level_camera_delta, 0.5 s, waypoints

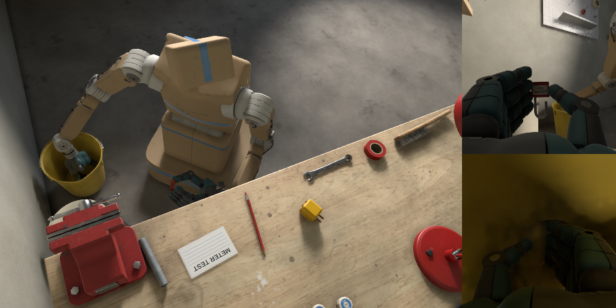R -540 1654 762, 35 91 -23, -77 14 -62, 26, tips 0 -27 180, 43 24 183, 14 24 183, -14 24 183, -43 24 183. L -59 1218 536, -93 -38 -2, -3 0 100, 32, tips 0 34 180, 43 -25 183, 14 -25 183, -14 -25 183, -43 -25 183. Camera 1707, 11 86 50, 99 -13 0

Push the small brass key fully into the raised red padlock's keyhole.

R457488514521523530501t500500500i500500500m500500500r500500500l500499500 L500500500500500500485t500476493i500511497m500513495r500514495l500511497
